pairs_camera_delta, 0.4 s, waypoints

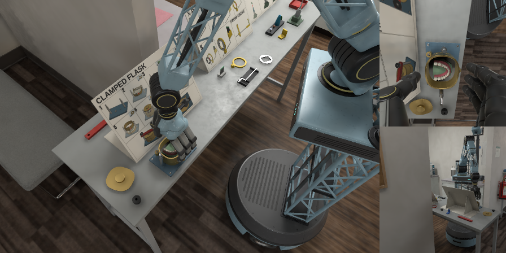R -65 58 963, 2 57 82, 78 50 -37, 104, tips 0 -65 176, 30 62 178, 0 62 178, -30 62 178. Base. Camera 924, 0 -56 -83

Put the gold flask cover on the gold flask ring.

position x=+0 y=-4 z=-7 rotation rx=+0.6 ry=+0.2 rz=-0.1 grip=-1 thumb thumb_x=+0 thumb_y=+1 thumb_z=+0 index index_x=+0 index_y=+1 index_z=+0 middle middle_x=+0 middle_y=+0 middle_z=+0 ring ring_x=+0 ring_y=+0 ring_z=+0 | base forward=+1 left=+0 turn_left=+0.0
